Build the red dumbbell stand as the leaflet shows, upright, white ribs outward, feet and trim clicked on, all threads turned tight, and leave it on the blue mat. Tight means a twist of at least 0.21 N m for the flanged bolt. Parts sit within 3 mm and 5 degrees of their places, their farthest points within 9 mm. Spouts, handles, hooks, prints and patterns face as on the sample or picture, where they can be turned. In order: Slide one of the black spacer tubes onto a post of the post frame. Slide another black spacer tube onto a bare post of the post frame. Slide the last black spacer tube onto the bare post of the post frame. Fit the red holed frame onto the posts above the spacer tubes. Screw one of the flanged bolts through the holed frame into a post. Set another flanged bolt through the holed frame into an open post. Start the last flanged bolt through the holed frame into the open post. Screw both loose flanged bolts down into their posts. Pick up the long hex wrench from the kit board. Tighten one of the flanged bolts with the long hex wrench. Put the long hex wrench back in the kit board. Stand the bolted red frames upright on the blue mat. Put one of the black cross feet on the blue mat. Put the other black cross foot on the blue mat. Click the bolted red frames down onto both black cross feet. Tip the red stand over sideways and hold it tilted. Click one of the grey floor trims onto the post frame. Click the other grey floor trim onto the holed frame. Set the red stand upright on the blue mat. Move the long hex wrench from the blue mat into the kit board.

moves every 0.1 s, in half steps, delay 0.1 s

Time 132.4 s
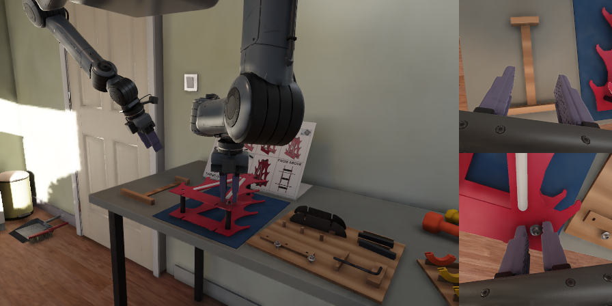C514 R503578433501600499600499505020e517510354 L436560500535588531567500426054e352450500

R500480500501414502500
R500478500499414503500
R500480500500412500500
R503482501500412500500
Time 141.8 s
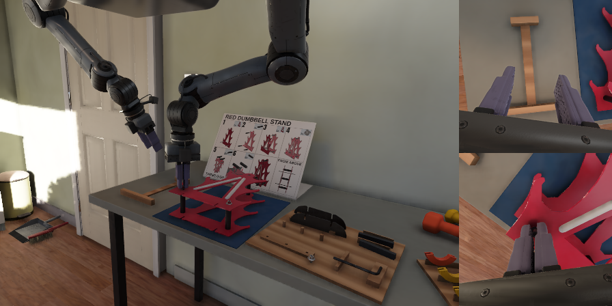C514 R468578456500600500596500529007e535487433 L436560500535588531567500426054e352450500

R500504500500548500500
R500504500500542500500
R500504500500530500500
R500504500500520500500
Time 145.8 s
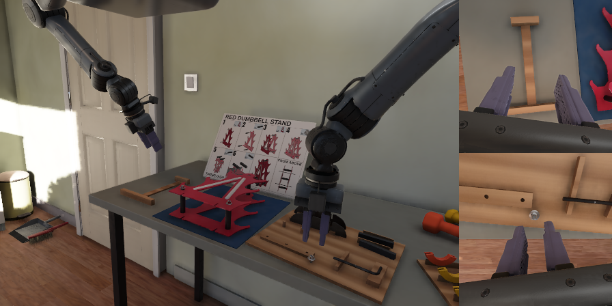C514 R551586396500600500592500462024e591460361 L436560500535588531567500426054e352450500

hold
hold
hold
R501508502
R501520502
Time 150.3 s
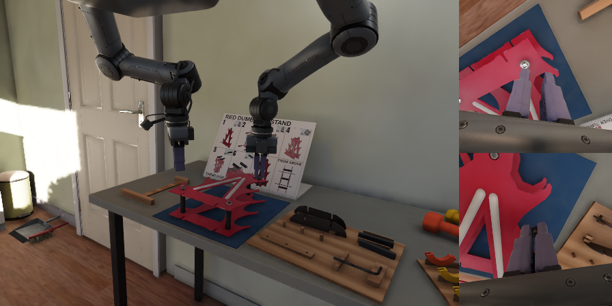C514 R525574480500600499600500498008e563469432 L466567459503600503458499591018e410487504

R480500563502492499500 L514512492495466503500e536484513
R487500540 L509508495497486502500e524488509
R494500520500498500500 Le512494504
R499500505 L502502499
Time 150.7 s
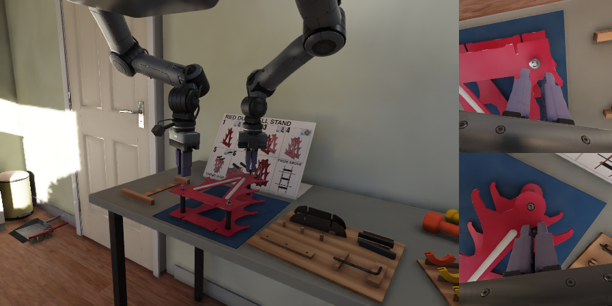C514 R521575492500600500600500502008e555469439 L469569457500600500439500579018e416484506

hold
hold
hold
hold
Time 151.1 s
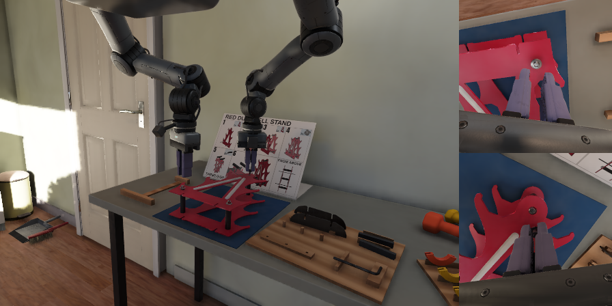C514 R521574492500600500600500503008e555469439 L469570457500600500439500580018e416484506

R499504510 L496510498
R500506519 L495522496
R498508524 L492530495
R498510524 L494532494
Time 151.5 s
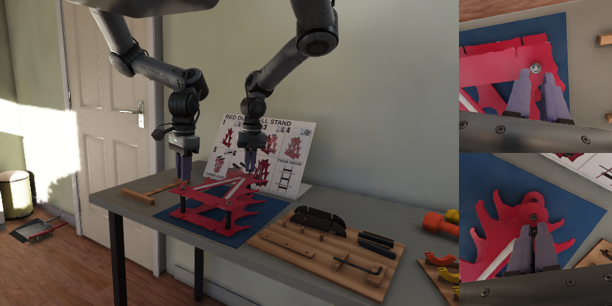C514 R520576496500600500600500503008e551469441 L468574457500600500440500580018e414486505

R500512516 L496528498
R500512507 L497520499
R500510500 L500510500
R500508500502504499500
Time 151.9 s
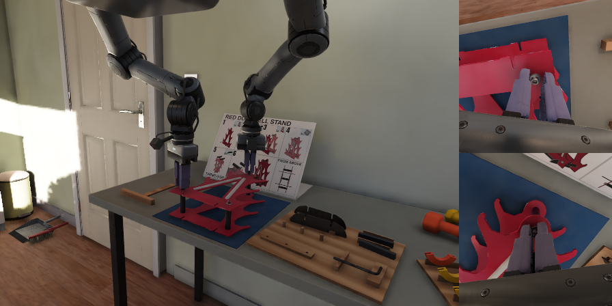C514 R520578498500600499600500503008e547470442 L468578456500600500440500580018e413487503

R500504500502514499500
R500502500500526500500
R500502500500538500500
R500502500500546500500
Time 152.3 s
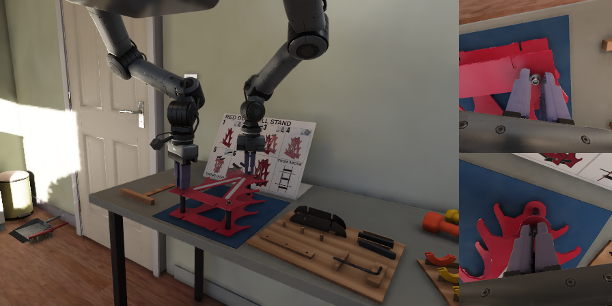C514 R520578498500600500599500485008e547471441 L468578456500600500440500580018e413487504

R500502500500546500500
R500502500500542500500
R500502500500530500500
R500502500500518500500
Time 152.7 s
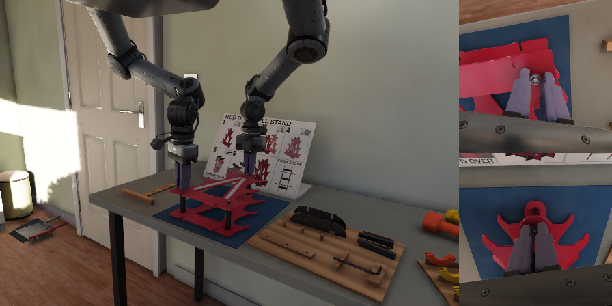C514 R520578498500600500590500456008e547473440 L468578456500600500440500580018e413487504

R500502500500510500500
hold
hold
R500502500500508500500 L500500500500508500483
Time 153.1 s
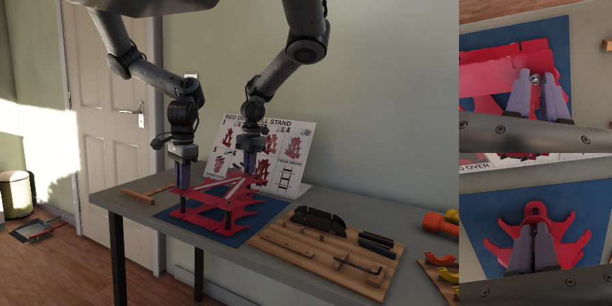C514 R520578498500600500588500453008e547474440 L468578456500600500440500580018e413487504

R500502500500518500500 L500500500500518500500
R500502500502532499500 L500500500500532500500
R500502500502548499500 L499500498500550500500e519484512
R500502500500574500500 L500500500500574500500
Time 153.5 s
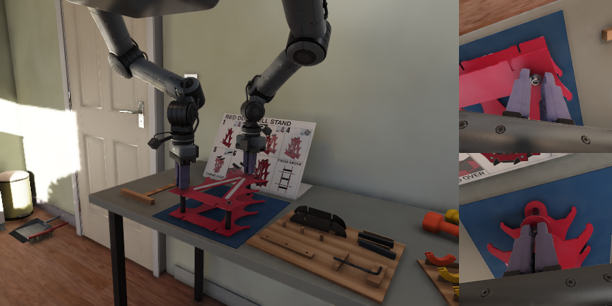C514 R520578498501600500574500433008e547475438 L468578456500600500461500592009e415485505

R498502501501594502500 L500498500500596500500
R498502501500602500500 L500498500500604500500e537470519
R498502501500604500500 L500498500500608500500
R498502501501606502500 L500500500500608500500
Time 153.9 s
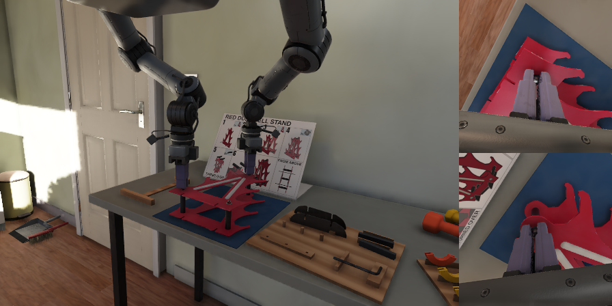C514 R520578498501600500510500400008e546480435 L468578456500600500536500593008e423479509

R498502501501606502500 L501500497500606500500e542470512
R498502501500604500500 L501500497500606500500
R498502501502604499500 L501500497500606500500
R498502501502606499500 L499500498500608500500
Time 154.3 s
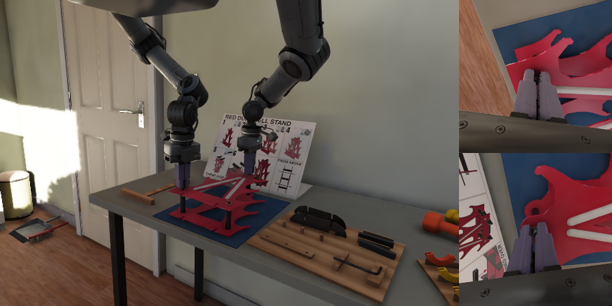C514 R520578498501600500436500423008e543485431 L468578457500600500593500538008e431472512

R498502501501606502500 L499500498500608500500e525482503
R498502501501604502500 L499500498500606500500e510492501
R498502501500604500500 L498500497500606500500e505496501
R498502501500606500500 L498500497500606500500e503498501
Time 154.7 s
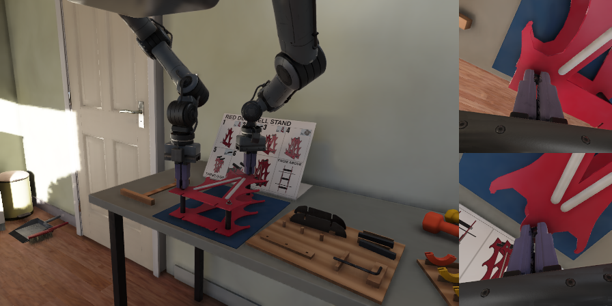C514 R520579498500600499400500492008e540490428 L468578457500600500591500458008e435469512

R498502501502606499500 L498500497500608500500e496502500
R498502501502604499500 L496500498500608500500e495504499
R498502501500604500500 L496500498500606500500e498500501
R498502501501604502500 L496500498498606501500e500500500
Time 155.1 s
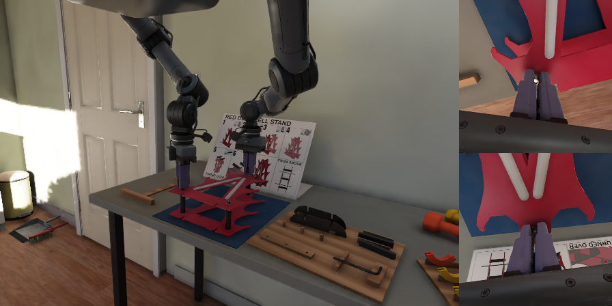C514 R520579498500600499424501565008e535496423 L468578456501600500531500405008e435469512

R499502503502604499500 L497500499499606503500e497502499
R499502503500606500500 L497500499501608502500e495506499
R499502503501606502500 L497500499500608500500e498500501
R498502501502606499500 L497500499500606500500e501498502
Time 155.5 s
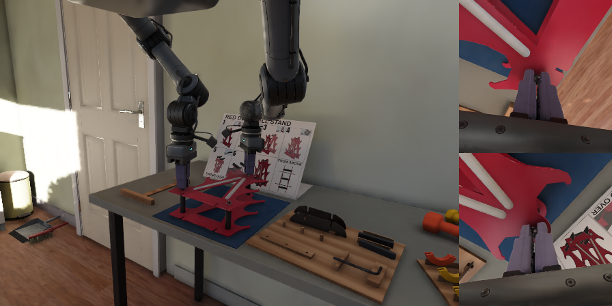C514 R520579498500600499493501600008e528501417 L468578456501600500452500412008e435469512

R498502501502606499500 L497498499501606502500e497502499
R499502503501604502500 L497498499501606502500e495506499
R499502503501604502500e457518472 L498498501500608500500e505494501
R499502503502604499500 L498498501500608500500
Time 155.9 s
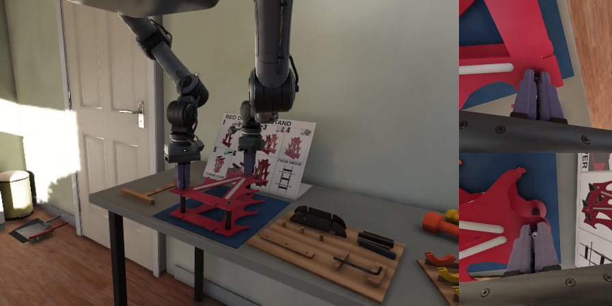C514 R520579498500600499566500575008e521505411 L468578456501600500403500475008e435469512

R498500501502600499500e462508488 L498498501500602500500
R498500501503576501500 L498498501500576500500
R498500501501548502500 L498498501500548500500
R498500501500524500500 L498498501500522500500
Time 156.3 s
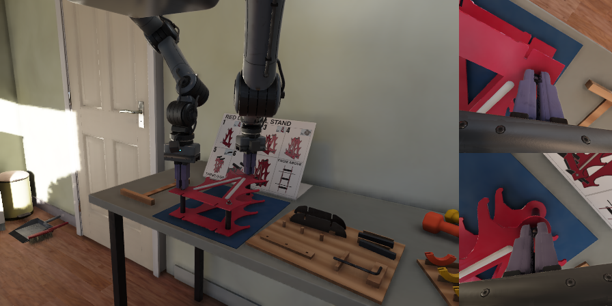C514 R520579498500600500596500527008e515506409 L468578456500600499406501533008e442464512

hold
hold
R498500501500492500510 L498498501501494502510
R498500501500482500508 L498498501501484502509
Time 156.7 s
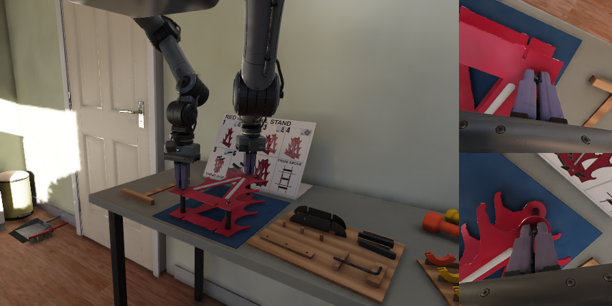C514 R520579498500600500597500526008e515506409 L468578456500600499406500534008e443464512

R498500501500468500500 L498498501500466500500
R500500500500450500500 L498498501502448499500
R500500500500426500500 L500500500500426500500
R502500499500404500500 L503502498500406500500
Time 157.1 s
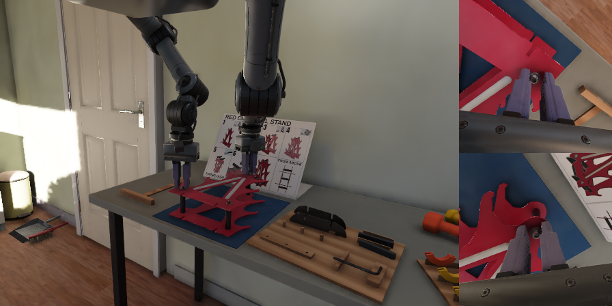C514 R520579498500600500579500561016e517506409 L468578456500600500400500495017e437468513

R502502499498396501500 L500500500500396500500
R500502500498396501500 L498500501500394500500
R498500501501396502500 L498500501500394500500
R500498500501396502500 L501500502500394500500
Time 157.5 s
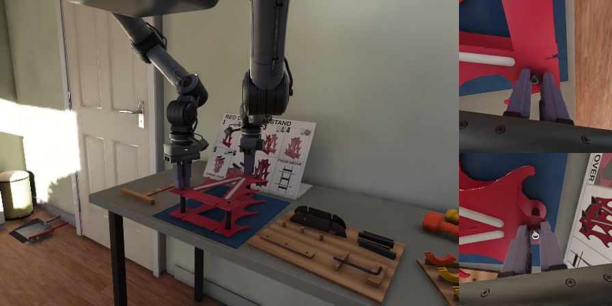C514 R520579498500600500511500599016e521505411 L467578456500600500434500425017e427475511

R502500499498396501500e530486522 L502502499500394500500
R501500502498394501500 L500502500500394500500
R500500500500394500500 L501500502500396500500
R499500498500396500500 L500500500500396500500
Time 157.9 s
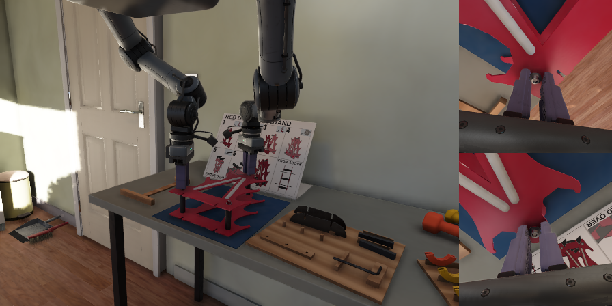C514 R520579498500600500435500576016e528502416 L468578456500600500509499400017e419482508

R501500497498396501500e536474532 L499500498500394500500
R501498502498396501500 L500500500500394500500
R501500502498396501500 L501500502500394500500
R500500500500396500500 L500500500501394502500
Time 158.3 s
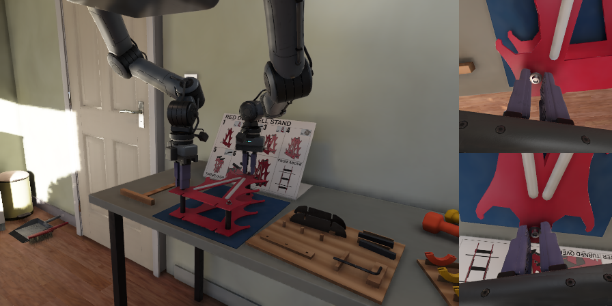C514 R520579498501600500400501506016e535496422 L468578456500600500578499438017e412488503

R500500500501396502500 L499500498501394502500
R502500499498396501500 L502500499500394500500
R500500500498396501500 L500500500500396500500
R498498501500394500500 L498500501500396500500
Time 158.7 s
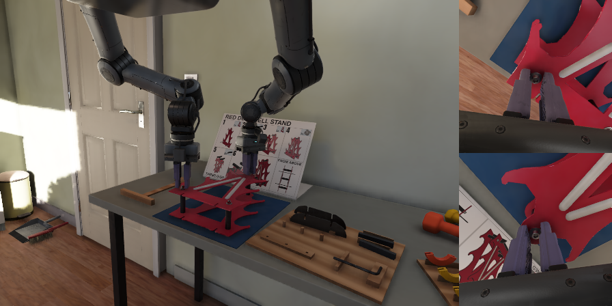C514 R520579498500600500426500432016e540490427 L468578456500600500599500514017e406493496

R500500500500394500500 L500500500500394500500
R500500500500396500500 L500500500500394500500
R501500502500396500500 L500500500500394500500
R500500500500394500500 L500500500500394500500e491510482
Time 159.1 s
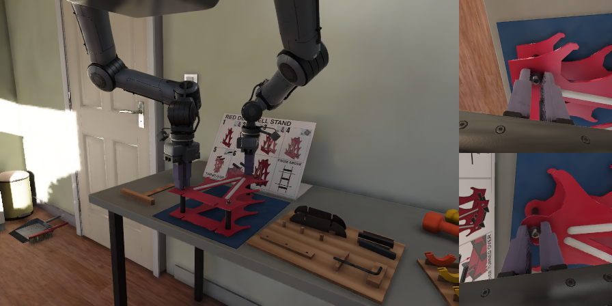C514 R520579498501600500498500400016e544485431 L468578456500600500558500581017e401498489

R500500500500394500500 L500500500500394500500e501502497
R501498502498396501500 L503500501500394500500e503500501
R500498500498396501500 L500500500500394500500e502500499
R498500501501394502500 L499500498500396500500e499502494
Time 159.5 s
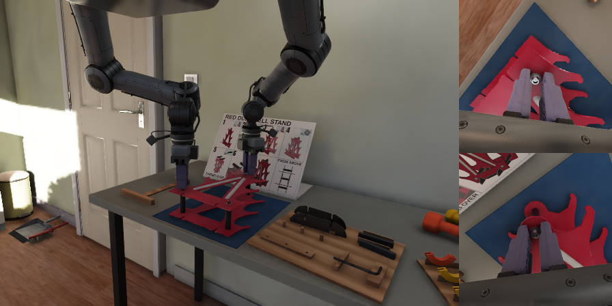C514 R520579498500600500571500429016e546480435 L468578456500600500481500598017e401498489

R500502500501394502500 L499500498500396500500e499502498
R500500500500400500500 L502500499500398500500
R500498500500424500500 L501500502500424500500e492508484
R499498498500454500500 L499502498500454500500
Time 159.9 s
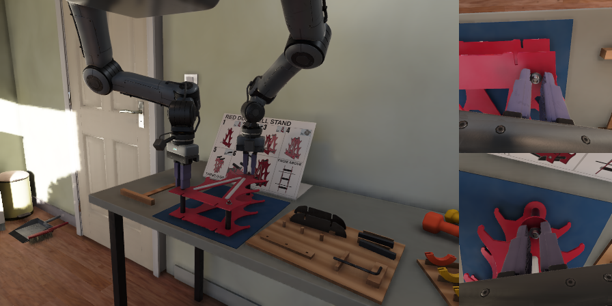C514 R520579498500600500600500493016e547475438 L468578456500600500422500562017e400500486

R502500499500478500500 L500502500500478500500
hold
hold
L500500500500500500500
hold
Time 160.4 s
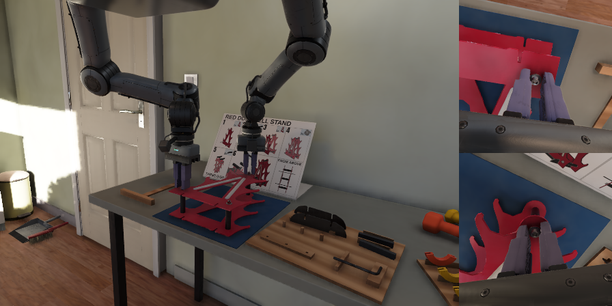C514 R520579498500600500600500503016e547475439 L468579456500600500416500554017e400500485

R500500500500502500484 L500500500500502500484
R500500500500508500500 L500500500500508500500
R500500500500516500500 L500500500500516500500
R500500500500530500500 L500500500500532500500
R500500500500546500500 L500500500500550500500
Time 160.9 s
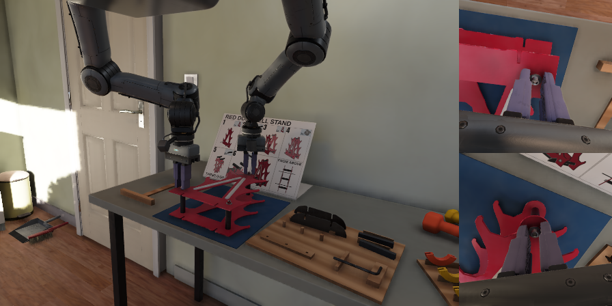C514 R520579498500600500600500494012e547476438 L468579456500600500421500562017e400500487

R500500500500570500500 L500500500500574500500
R500500500500590500500 L500500500500594500500e519478535
R500500500500598500500 L502500499500604500500
R500500500500600500500 L502500499500606500500
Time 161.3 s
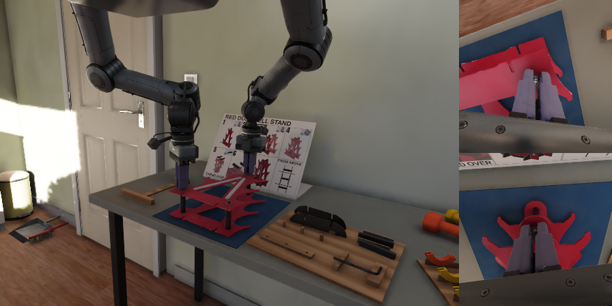C514 R520579498500600500580500440008e546480435 L467579456500600500471500596009e404495493

R500500500500600500500 L502500499500606500500
R500500500500598500500 L502500499500606500500
R500500500500598500500 L501500497500606500500
R500500500500600500500 L501500497500606500500e531476528
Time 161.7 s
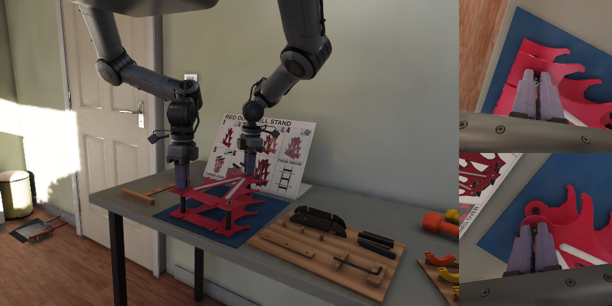C514 R520579498500600500517500401008e544485432 L468579457500600500550500587009e409491499

R500500500500600500500 L501500497500606500500
R500500500500600500500 L500498496500606500500
R500500500500598500500 L500498496500606500500
R500500500500598500500 L500498496500606500500e536472521
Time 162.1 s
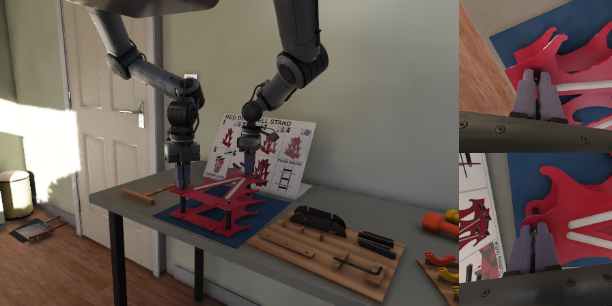C514 R520579498500600500444500417008e541490428 L468579457500600500597500524009e415485505

R500500500500600500500 L500498496500606500500
R500500500500600500500 L500498496500606500500
R500500500500598500500 L498498497500606500500
R500500500500598500500 L498498497500606500500
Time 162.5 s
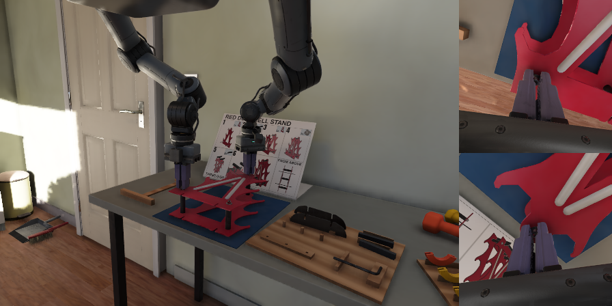C514 R520579498500600500402500479008e536495423 L468579457501600500584500446009e423479509

R500500500500600500500 L498498497501606502500e544466515
R500500500500600500500 L496498498501606502500
R500500500500598500500 L496498498499606503500
R500500500500598500500 L496498498501606502500
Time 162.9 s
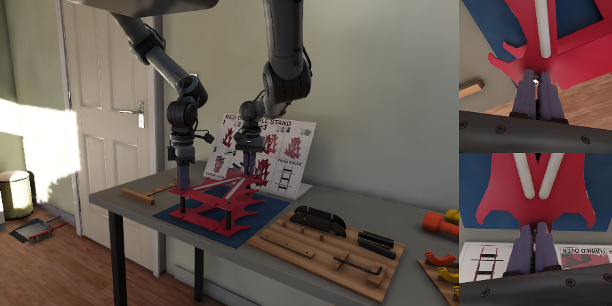C514 R520579498500600500415500553008e530500418 L468579456501600500519500402009e432472512

R500500500500598500500 L495498499501606502500e523484503
R500500500500598500500 L496498500501606502500e503498501
R500498500500598500500 L496498500501606502500e497502499
R498498501500598500500 L497498499501606502500e502500499
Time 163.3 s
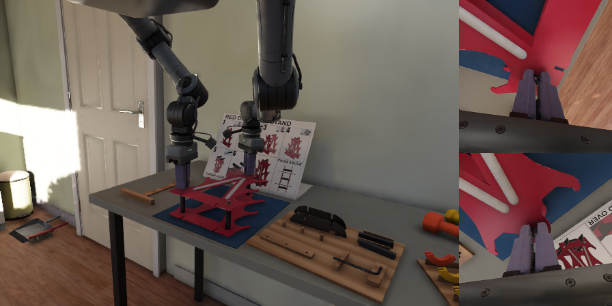C514 R521579498500600500474500597008e523504412 L468579456501600500443500418009e435470512

R498498501500600500500 L497498499501606502500e503498501
R499498503500600500500 L499498498500606500500
R499498503500598500500 L499498498500606500500
R499498503500592500500 L500498500501600502500
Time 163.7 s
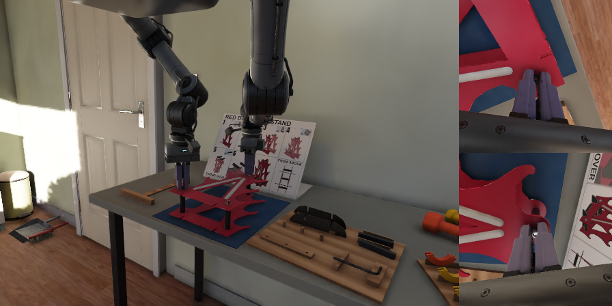C514 R521579498500600499549501587008e518506410 L468579456501600500401501485009e439466512

R499498503500570500500 L500498500500576500500
R499498503500544500500 L500498500500548500500
R499498503500520500500 L500498500500522500500
L502498499500506500500
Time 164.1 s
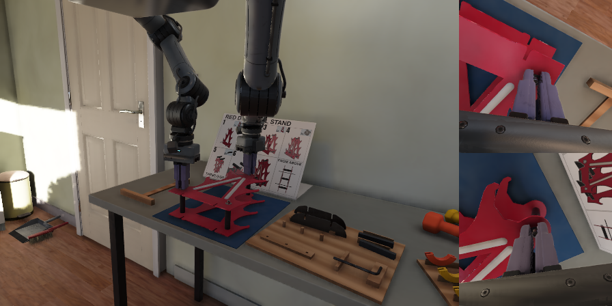C514 R521579498500600499583501556008e516506409 L468579456500600500406500535009e445462512

hold
hold
R499498503502492499510 L502498499500492500510
R499498503502482499508 L502498499500482500507
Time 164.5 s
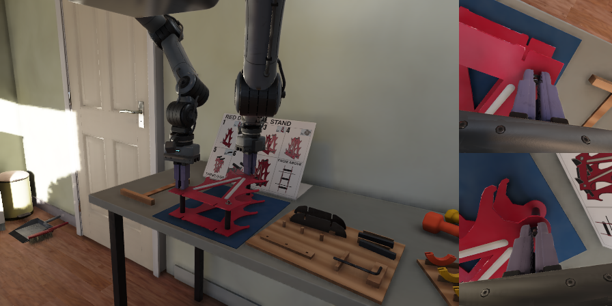C514 R521579498500600499583500556008e516506409 L468579456500600500406500535009e445463512

R499498503501466502500 L502498499500466500500
R499498503500448500500 L503498501500448500500
R501500502500424500500e522498505 L503498501500424500500
R501502497500404500500 L500500500500404500500
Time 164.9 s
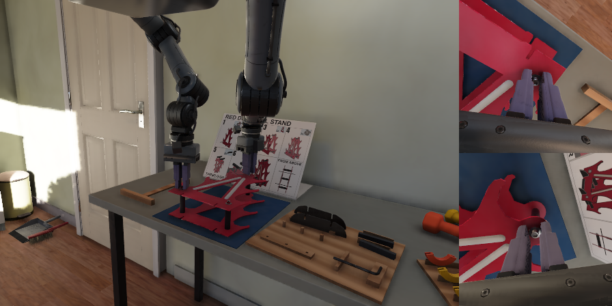C514 R520578498500600500561500579016e519506410 L468578456500600500400500504016e440466512

R501500497500396500500 L498500501500396500500
R499500498498394501500 L498500501500394500500
R500502500498394501500e528486523 L498500501500394500500
R503500501501394502500 L500500500500394500500
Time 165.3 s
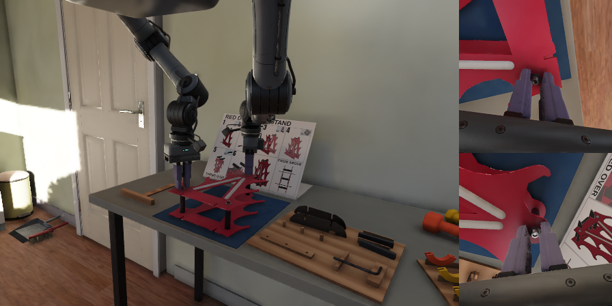C514 R520579498500600500487500599016e524504413 L468578456500600500427500432016e429474511

R502500499501396502500 L501502502500394500500
R499500498498396501500 L500502500500396500500
R500500500498396501500e534472533 L500500500500396500500
R501500502500396500500 L500498500500394500500
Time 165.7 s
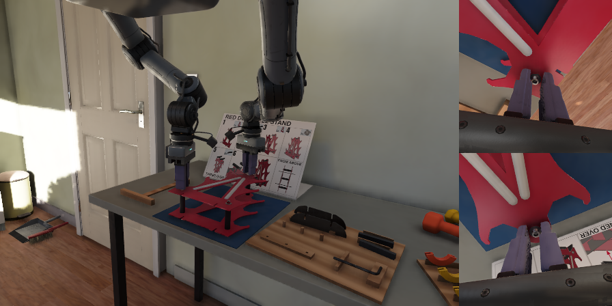C514 R520579498500600500419500558016e531499419 L468579456500600500499500400016e420481508

R502500499500396500500 L500500500500394500500
R499500498498396501500 L499502498500394500500
R498500501498396501500 L500500500500394500500
R501498502500396500500 L501500502501394502500
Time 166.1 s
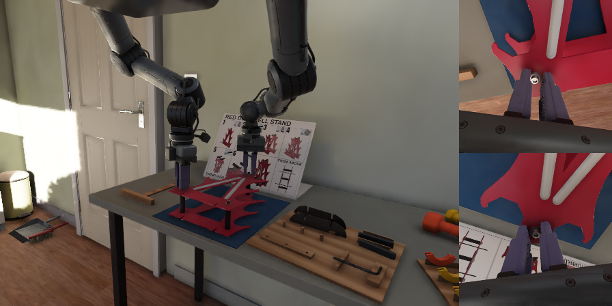C514 R520579498500600500402500482016e537493425 L468579456500600499572499431016e413487503

R502500499500396500500 L500500500501396502500
R502500499500394500500 L501500497502396499500
R498500501500394500500 L500500500502394499500
R500500500500396500500 L500500500500394500500
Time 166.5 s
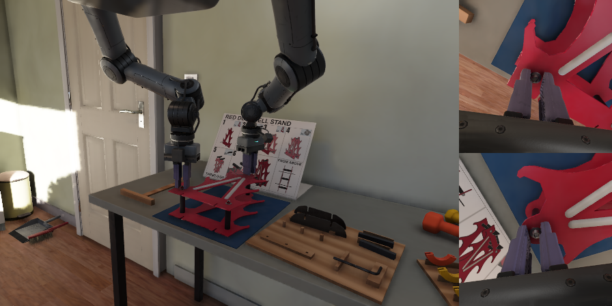C514 R520579498501600500445500416016e542488429 L468579456500600500600500504016e407493497

R502500499498396501500 L500500500500394500500
R500500500498396501500 L500500500500394500500
R498498501501394502500 L500500500500394500500
R498498501501394502500 L500500500500396500500e483518473
